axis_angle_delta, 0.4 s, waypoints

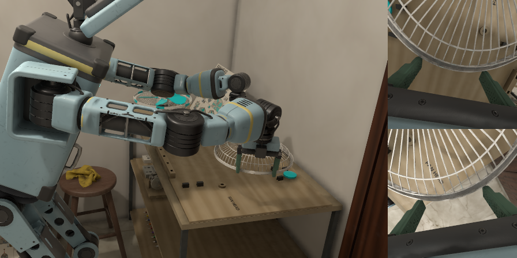R 645 -136 166, 2 14 -99, 98 -21 -1, 104. L 644 138 166, 3 -12 -99, -98 -21 0, 104. Base. Camera 262 -1235 754, 14 92 -37, 99 -13 7

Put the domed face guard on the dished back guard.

right position: 0.0 0.3 4.8; rotation: 0.97 0.21 -0.10 0.6; gripper: 10.4
left position: 0.0 -0.3 4.8; rotation: -0.81 -0.01 -0.58 0.7; gripper: 10.4
base: 0.0 0.0 0.0
